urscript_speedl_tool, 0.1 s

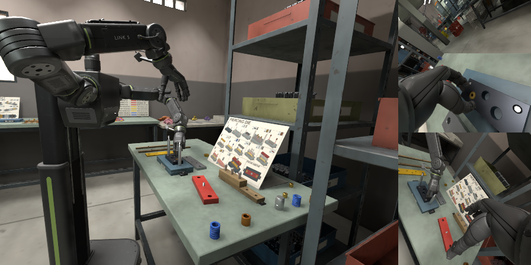R -97 3 690, 0 100 0, 63 0 78, 81, tips 13 -10 103, 18 89 104, 3 90 105, -11 90 102, -24 88 86. L -108 297 982, 3 100 -3, -1 3 100, 31, tips 12 -16 104, 21 -59 106, 5 -60 106, -8 -35 55, -18 -33 50. Base. Camera 372, 1 18 98, 100 -4 0

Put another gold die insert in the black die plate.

speedl(in_tool([-0.003, -0.002, 0.001, 0.00, 0.00, 0.00]), a=5) # right
rq_move(0) # right
set_thumb([0.000, 0.000, 0.000]) # right
set_index([0.000, 0.000, 0.000]) # right
set_middle([0.000, 0.000, 0.000]) # right
set_ring([0.000, 0.000, 0.000]) # right
set_little([0.000, 0.000, 0.000]) # right
speedl(in_tool([0.034, 0.163, -0.132, 0.00, 0.00, 0.00]), a=5) # left
rq_move(165) # left
set_thumb([0.000, 0.000, 0.000]) # left
set_index([0.000, 0.000, 0.000]) # left
set_middle([0.000, 0.000, 0.000]) # left
set_ring([0.000, 0.000, 0.000]) # left
set_little([0.000, 0.000, 0.000]) # left
set_base([0.000, 0.000, 0.00])
